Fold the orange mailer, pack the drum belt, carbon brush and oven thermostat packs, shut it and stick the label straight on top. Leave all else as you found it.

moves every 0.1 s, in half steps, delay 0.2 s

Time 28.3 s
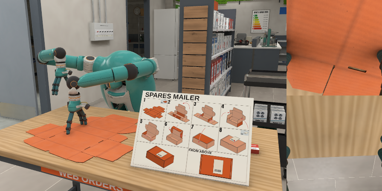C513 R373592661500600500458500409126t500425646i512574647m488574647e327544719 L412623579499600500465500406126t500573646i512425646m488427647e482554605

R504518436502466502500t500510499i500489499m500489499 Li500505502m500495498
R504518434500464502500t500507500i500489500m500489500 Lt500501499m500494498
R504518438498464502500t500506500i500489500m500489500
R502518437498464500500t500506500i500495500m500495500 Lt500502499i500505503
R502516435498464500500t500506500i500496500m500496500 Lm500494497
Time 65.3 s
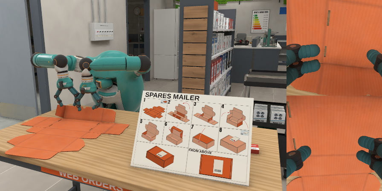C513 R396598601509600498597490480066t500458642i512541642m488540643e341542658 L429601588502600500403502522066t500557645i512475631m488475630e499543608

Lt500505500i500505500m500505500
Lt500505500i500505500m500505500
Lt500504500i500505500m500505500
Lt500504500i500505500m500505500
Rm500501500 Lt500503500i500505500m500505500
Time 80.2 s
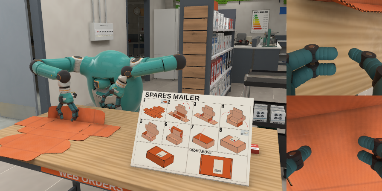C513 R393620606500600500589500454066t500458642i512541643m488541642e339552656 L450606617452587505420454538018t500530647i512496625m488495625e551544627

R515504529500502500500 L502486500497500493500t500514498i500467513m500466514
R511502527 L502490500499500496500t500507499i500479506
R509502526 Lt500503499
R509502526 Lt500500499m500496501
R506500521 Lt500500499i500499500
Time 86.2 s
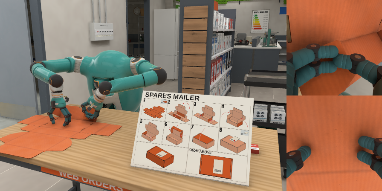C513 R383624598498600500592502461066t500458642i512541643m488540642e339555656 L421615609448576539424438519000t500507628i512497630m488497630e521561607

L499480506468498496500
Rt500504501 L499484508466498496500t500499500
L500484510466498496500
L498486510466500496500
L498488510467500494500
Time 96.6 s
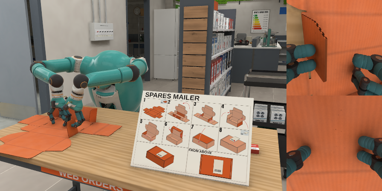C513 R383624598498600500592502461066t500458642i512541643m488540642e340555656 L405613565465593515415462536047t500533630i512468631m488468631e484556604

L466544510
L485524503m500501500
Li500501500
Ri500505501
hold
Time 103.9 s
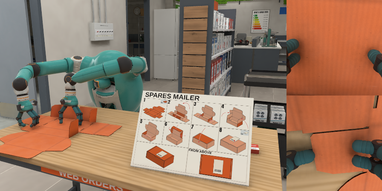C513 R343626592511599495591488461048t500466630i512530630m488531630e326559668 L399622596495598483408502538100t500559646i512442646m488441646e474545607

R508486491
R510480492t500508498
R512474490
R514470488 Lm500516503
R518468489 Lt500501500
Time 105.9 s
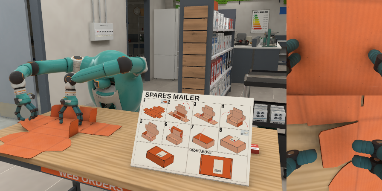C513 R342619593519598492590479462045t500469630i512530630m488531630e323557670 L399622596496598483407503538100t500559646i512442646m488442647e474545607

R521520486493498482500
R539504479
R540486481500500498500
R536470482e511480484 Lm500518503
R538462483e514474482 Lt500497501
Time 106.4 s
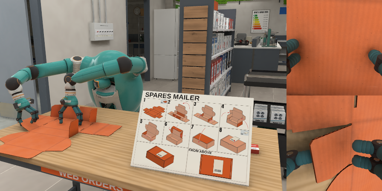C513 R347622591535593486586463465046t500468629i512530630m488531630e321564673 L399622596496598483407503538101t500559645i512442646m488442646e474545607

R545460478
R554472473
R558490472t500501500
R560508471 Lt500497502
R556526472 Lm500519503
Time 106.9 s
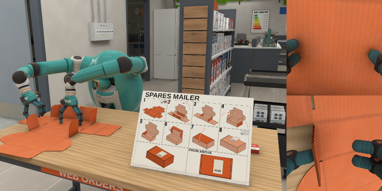C513 R358613586535593485586463464047t500467629i512530630m488531630e326559668 L399622596496598483407503538100t500559645i512442646m488442646e473545607

R547544476 Lt500496502
R534546482
R516530489t500501500
Rt500501500
hold
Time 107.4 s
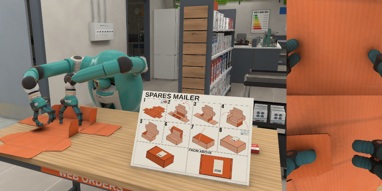C513 R372620580534593486586463464046t500468629i512530630m488531630e334563661 L399622596496598483408502538100t500559646i512442646m488442646e474545607

Lm500520503
hold
Lt500496500
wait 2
R490494498492500511500t500506500i500495500m500494500e486480508
R482486501485502524500m500490500 Lm500521502
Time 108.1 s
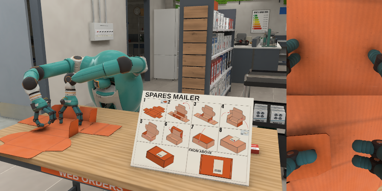C513 R373621580534593485586463464045t500468629i512530630m488531630e334563660 L399622596496598483408503538100t500559646i512442646m488442646e474545607

R469484500493504527500m500495500
R459490501503504529500t500503500i500496500m500495500
R449504499509504530500i500496500
R447518498511504528500t500502500i500496500m500495500 Lt500495502m500521503
R458518498507502520500t500503500i500496500m500495500
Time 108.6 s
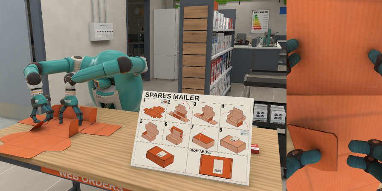C513 R366617581515597480591479464033t500474629i512525630m488524630e332556662 L399622596496598483407503538100t500559645i512442646m488442646e473545607

R470514498502502511500t500503500i500496500m500495500
R476514500500502508500t500504500i500496500m500495500
R476514498501500506500i500496500m500495500 Lm500522502
R478514498501500506500t500504500i500496501m500495501
R478512500501502506500t500504500i500496501m500495501
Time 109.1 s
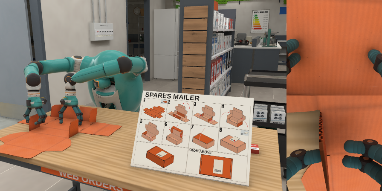C513 R356620582499599484592495462024t500478630i512520630m488518630e333555661 L399622596496598483408503538100t500559646i512442646m488442646e474545607

R486508497t500504500i500495500m500495500
R493506497t500504500i500495500m500494500
Rt500504500i500495500m500494500
R498502498498500502500t500504500i500495500m500495500 Lt500494501
R500498500487500506500t500504500i500495500m500496500e481486517
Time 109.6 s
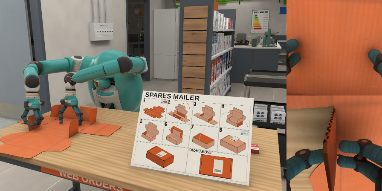C513 R351622582494599485592500461011t500484630i512513631m488510631e333556661 L399622596496598483408503538100t500559646i512442646m488442646e474545607

R502492502474500509500t500505500i500495500 Lm500522503
R503488507469500513500t500505500i500495500
R502490509469500513500t500503497i500498498m500496497
R504490509469500513500t500506494i500496496m500493495 Lm500523503
R504490511469500513500t500509492i500493494m500490493
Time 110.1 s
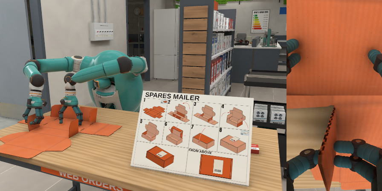C513 R351620583487594468592500461001t500489631i512507631m488506632e327553667 L399622596496598483408503538100t500559646i512442646m488442646e474545607

R504488513470500511500i500494496m500491494
R505488515472500511500t500510494i500493496m500490494 Lm500524502
R508486522480500508500e486494518
R511484528m500489494
R511488530511502496500i500493496
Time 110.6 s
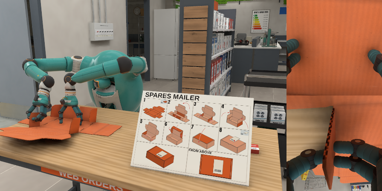C513 R353616586476578442592499462000t500490629i512506630m488505631e320553675 L399622596496598483408503538100t500559646i512442646m488442647e474545607

R511492528524502490500
R511498528533500488500 Lm500524502
R509502528535500488500 Lt500493501
R509506528533500488500
R509510528528500489500t500511492i500495498
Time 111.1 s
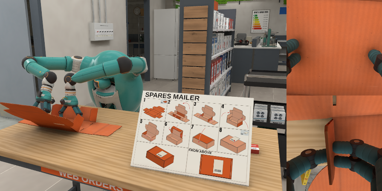C513 R356613593480585451592499461000t500490631i512505630m488505631e319549676 L399622597496598483408503538100t500559645i512442646m488442647e474545607

R505510519520500493500
hold
Lm500524502
R498506502504502499500
Lt500492501
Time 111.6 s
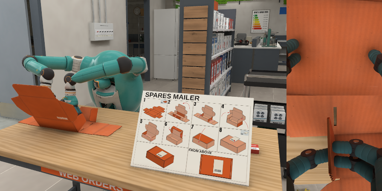C513 R359614599487594467592500462000t500490631i512505630m488505631e320547675 L399622597496598483408503538100t500559645i512442646m488442646e474545607

R498508502t500513490i500493496m500487492
R500512508500502500500t500517486i500489493m500483489
R503518517498502500500t500518485
R502522521498502502500t500518485i500488492m500482489
R502524523500502502500 Lm500525502
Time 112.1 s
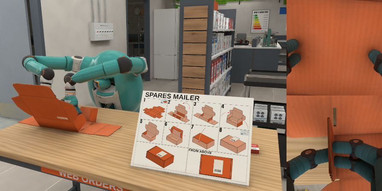C513 R359614599487593467592499462000t500490630i512504630m488505631e320548675 L399622597496598483408503538100t500559645i512442646m488442646e473545607

R502526523500502502500e495502507
R502526521500502502500e495500507
R499522514 Lt500491502
hold
hold
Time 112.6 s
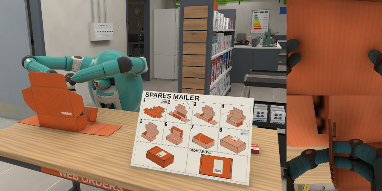C513 R361617604485591461593500462000t500490630i512504631m488505630e318548678 L399622597496598483408503538100t500559645i512442646m488442646e473545607

hold
L502504498
Rm500483490 L506466501t500490500i500506500m500517501
L509432504t500490499i500513500m500508499
R493510505 L521416506i500513500m500504489
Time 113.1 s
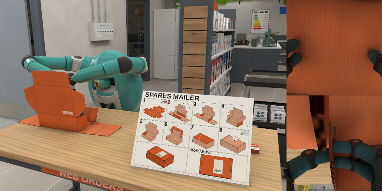C513 R361617604485591461593500462000t500490630i512504631m488505630e318548678 L400621597497599483408503538093t500556646i512442646m488450648e474545607

L537432499t500496499i500513494m500507484
L551452487t500495496i500513489
L567464478t500492491i500509489m500501493
L578466474t500491488m500499498
L589472472502500498500t500495493i500502495e588478506
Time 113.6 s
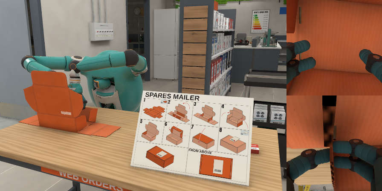C513 R361617605485591462592500462000t500490630i512505631m488505630e318548678 L408604596495598483408502538064t500545645i512461641m488468634e485535606

L593482473504500499500t500498496
L592494475506500499500t500499497
Rm500483491 L594504477508500500500t500495498i500503499m500503499
L596510477508500500500t500489500i500509498m500509498
L594510477508500500500t500499499i500499500m500499500
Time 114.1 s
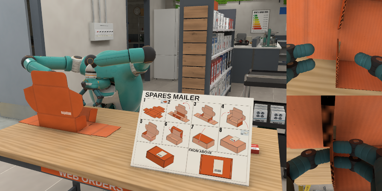C513 R361617605485591462592500462000t500490630i512505631m488505630e318548678 L432597589495599486408500538052t500536633i512467632m488467632e508532608

L593510479509502498500i500498501m500497501
L594510477509500498500e567500531
L594508477508500500500
R498512502502500498500 L596508477508500500500i500499500
R493510503498500489500 L594512477508500500500
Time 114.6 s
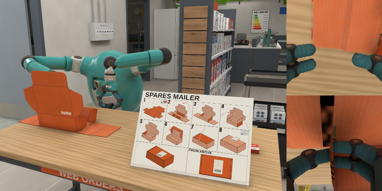C513 R361617605485591462592500462000t500490630i512505631m488505630e318548678 L458599583495600493408498538048t500533631i512468632m488467632e530534615

R489510504494500479500 L592516478508500500500
R485510505493500474500 L575526481506500499500
R485512505493500474500 L556540486504500499500
R487512506493502472500 L537556489
R487510504493502474500 L524566490
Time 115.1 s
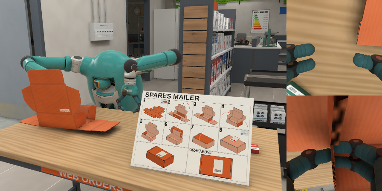C513 R360617605496590457592486463000t500490630i512504631m488505631e314549685 L483603578495600501408495538050t500534631i512467632m488467632e545537623

R491510502497500483500 L509564496
L498554500500500500500e492510490
R498510502i500487490m500483491 L482538507502500502500
R498510502502502498500 L467522512503500507500
L458514517503500507500
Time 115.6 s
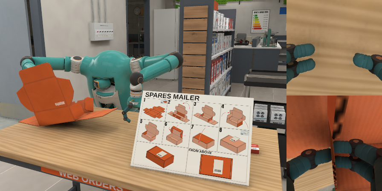C513 R358617606511587451588469464000t500490630i512505631m488505631e310550693 L489619576495600502408495538050t500534631i512467632m488467632e546541623

L456504518503500507500
L449492521503498507500
L445480524503494507500
R500510500505502507500 L444470528501488504500
R504510499510502514500 L448464529502480502500
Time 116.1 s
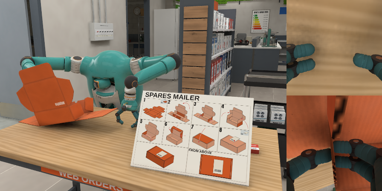C513 R358617606510587451588469464000t500490630i512505631m488505631e310550693 L478622581489599505408488537050t500534631i512467632m488467632e542542620

R507510497511500518500 L450462529502470502500e487478495
R507510497511500518500 L449464533501464504500t500501500
R509510498511500518500 L449466535501460504500
R511512496512500521500 L453470534501458504500
R511512496512500523500 L458478531501458504500
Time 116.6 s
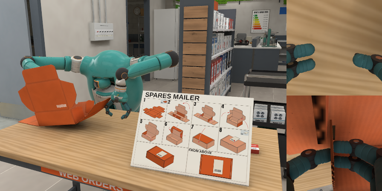C513 R359617605499590456591483462000t500490630i512505631m488504631e313549687 L463612589484599502403484516050t500533631i512467632m488467632e539538618

R511512496512500521500 L462486530501456504500
R507510497510500514500 L462488528499454506500
L462490530499454506500
L469492527502454502500
L473496523505454497500e466486486
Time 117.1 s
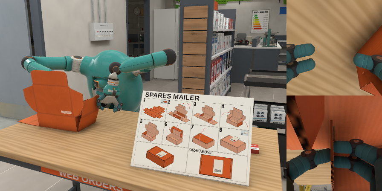C513 R361617605483591463592501461000t500490630i512505631m488504631e319549677 L451606598480598494405479475051t500534631i512467632m488467632e535536617

L476498520505454495500e460484484
L478498520503458494500e460484486
L488500512503474496500e475494491
L495500503t500500499
hold
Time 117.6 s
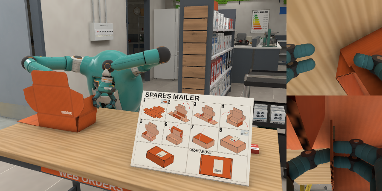C513 R361617605482591463592502461000t500490630i512505631m488504631e319549677 L445605604485598489422481441051t500534631i512467632m488467632e526532613

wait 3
L500500500
Lt500500501
hold
hold
R500512502 L488498508500482498500
R500516502 L475496514503462496500
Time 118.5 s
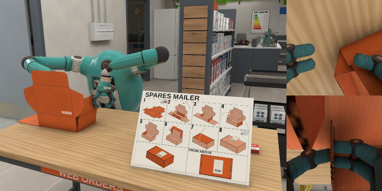C513 R361617605482591463592502461000t500490630i512505631m488504631e319549677 L444605605486598489426482435051t500534631i512467632m488467632e525532613

R500518502 L468498516505456495500
R500520502 L471498515503456496500
R500520502 L471500513496458501500
R500520502 L472504511487462504500e456486494
L476508508478468508500e462486497
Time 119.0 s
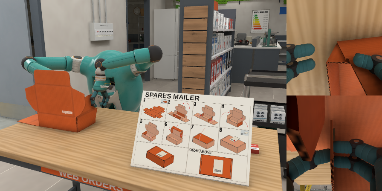C513 R361618605482591462592502461000t500490629i512505631m488504631e319549677 L438604608493599487450485415050t500534631i512467632m488467632e515531610

Re503498496 L481512505472478511500
L488514500465488512500t500501500
L491514496463498511500
L487514492470502509500
L485510485481502505500t500502501
